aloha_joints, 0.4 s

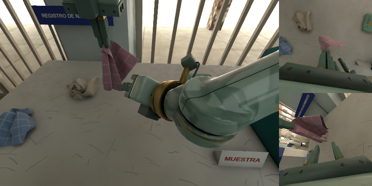R joints 140 23 -113 137 -165 68 131, 482 34 199, 70 54 -46, 20 -77 -60, 40. L joints 150 24 -108 88 153 -107 87, 549 111 300, 21 0 -98, -9 -100 -2, 3. Torso joints 188. Base. Head 3 42. Camera 220 4 426, 74 4 -67, 5 -100 0
[2.615, 0.418, -1.884, 1.530, 2.666, -1.861, 1.515, 0.02, 2.437, 0.397, -1.969, 2.395, -2.879, 1.188, 2.279, 0.36, 0.188, 0.000, 0.000, 0.000, 0.052, 0.734]

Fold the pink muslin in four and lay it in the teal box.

[2.618, 0.418, -1.883, 1.530, 2.668, -1.862, 1.516, 0.00, 2.506, 0.339, -2.030, 2.361, -2.861, 1.115, 2.087, 0.34, 0.187, 0.000, 0.000, 0.000, 0.052, 0.733]
